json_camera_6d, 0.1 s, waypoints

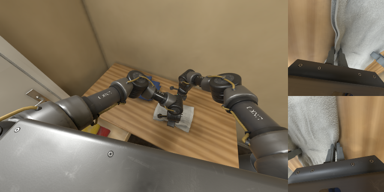R 274 69 817, -9 71 70, 39 -63 68, 7. L 211 193 733, 19 43 88, 36 -87 34, 11. Base. Head 12 56. Camera 1533, 0 -56 -83
{"right": {"position": [0.274, 0.069, 0.817], "rotation": [-0.918, -0.332, 0.217, 0.386, -0.626, 0.678], "gripper": 0.007}, "left": {"position": [0.211, 0.193, 0.733], "rotation": [-0.912, -0.253, 0.323, 0.362, -0.868, 0.341], "gripper": 0.011}, "base": [0.000, 0.000, 0.000], "head": [0.209, 0.979]}

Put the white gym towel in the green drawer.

{"right": {"position": [0.274, 0.069, 0.817], "rotation": [-0.918, -0.331, 0.217, 0.386, -0.626, 0.677], "gripper": 0.005}, "left": {"position": [0.210, 0.192, 0.734], "rotation": [-0.913, -0.255, 0.320, 0.364, -0.863, 0.351], "gripper": 0.005}, "base": [0.000, 0.000, -0.001], "head": [0.211, 0.976]}
